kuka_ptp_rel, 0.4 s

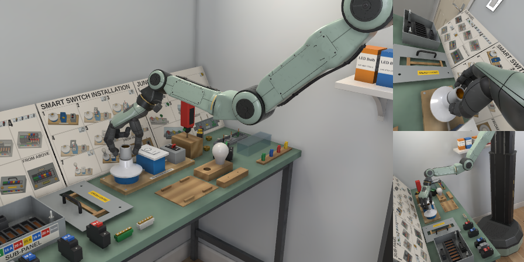R joints 27 39 59 24 -70 -43, 756 -234 923, 0 0 -100, 97 23 0, 45, tips 20 24 149, 30 88 150, 8 88 150, -13 48 80. Torso joints 721. Base. Camera 293 1089 1518, 16 -92 -35, -98 -17 2

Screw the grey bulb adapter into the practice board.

PTP_REL {A1 0.02, A2 0.02, A3 -0.05, A4 0.02, A5 0.01, A6 -0.03}
GRIP(16.9)
SET_thumb({thumb_x 0.2, thumb_y 10.9, thumb_z -0.1})
SET_index({index_x 0.0, index_y -11.4, index_z 0.0})
SET_middle({middle_x 0.0, middle_y -8.9, middle_z 0.0})
